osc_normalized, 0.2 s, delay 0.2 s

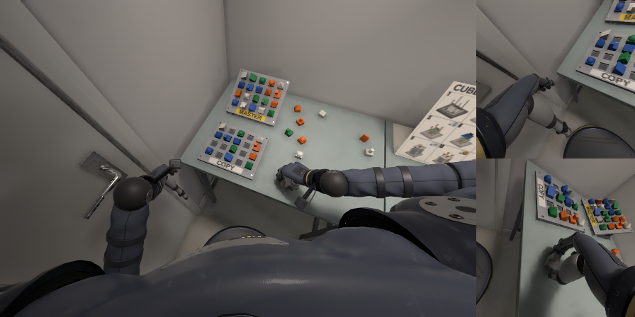R 316 -233 19, 0 0 -100, 88 47 0, 26, tips 15 25 124, 24 67 125, 6 66 125, -10 40 66, -22 39 59. L 355 154 93, -5 -32 -94, -91 -37 17, 96, tips 15 12 123, 21 -106 124, 4 -106 125, -13 -107 122, -28 -104 102. Base. Camera 114 -11 652, 47 -8 -88, -17 -99 0

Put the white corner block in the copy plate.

[0.000, 0.000, 0.086, 0.000, 0.000, 0.000, 0.83, 0.004, 0.062, -0.023, -0.003, -0.031, -0.009, -0.003, -0.032, -0.011, 0.004, -0.001, -0.013, 0.002, 0.000, -0.006, 0.000, 0.000, 0.000, 0.000, 0.000, 0.000, -1.00, 0.000, 0.000, 0.000, 0.000, 0.000, 0.000, 0.000, 0.000, 0.000, 0.000, 0.000, 0.000, 0.000, 0.000, 0.000, 0.000, 0.000, 0.000]
